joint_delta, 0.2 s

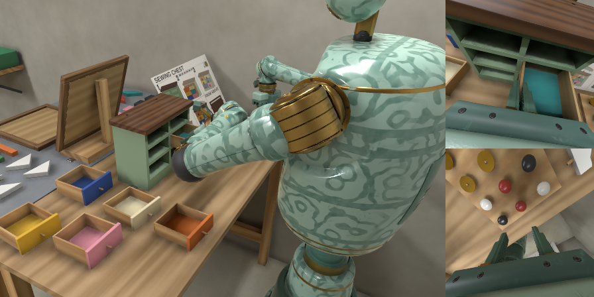R joints 34 47 -26 94 112 -137 -88, 429 -368 118, -12 7 -99, -31 -95 -3, 50. L joints 56 6 -81 90 38 -112 -57, 530 -4 138, 76 14 -63, 17 -99 -1, 4. Torso joints 417. Base. Camera -166 798 716, 49 -72 -49, -81 -59 5

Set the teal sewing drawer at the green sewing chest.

R500500500501500500500500 L524499497458496556470496 B500500500
